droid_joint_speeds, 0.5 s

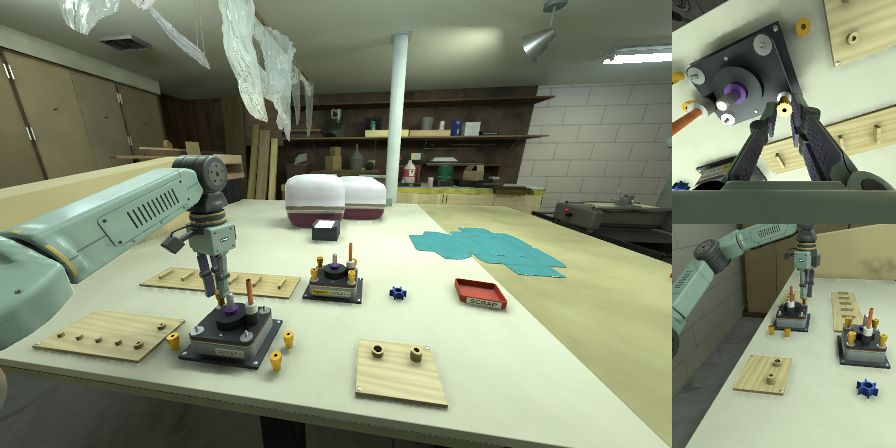R joints -50 124 79 75 59 107 -162, 743 41 97, 1 0 -100, 78 62 1, 18. Torso joints 593. Base. Camera 243 -35 370, 89 -36 -28, -37 -93 0

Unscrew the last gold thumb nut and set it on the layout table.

[0.01, 0.00, 0.00, -0.02, 0.00, 0.01, 0.01, 0.90, 0.000, 0.000, 0.000, 0.000]
